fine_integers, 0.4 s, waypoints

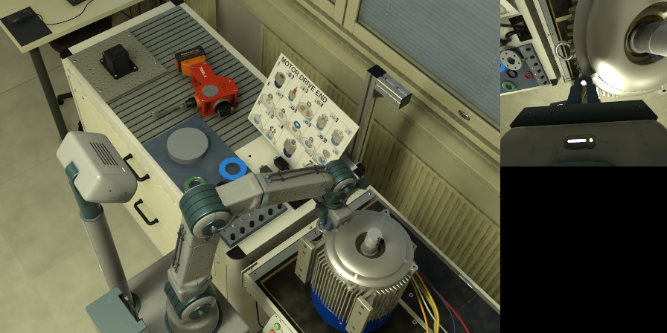R 454 -102 355, 0 0 -100, -14 -99 0, 10. Base. Camera -273 -620 1798, 38 45 -81, 78 -63 2
45360,-10207,35456,-31331,2245,-6,978,0,0,0

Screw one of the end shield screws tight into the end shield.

45284,-10247,35448,-27049,16086,-50,0,1,-1,-2
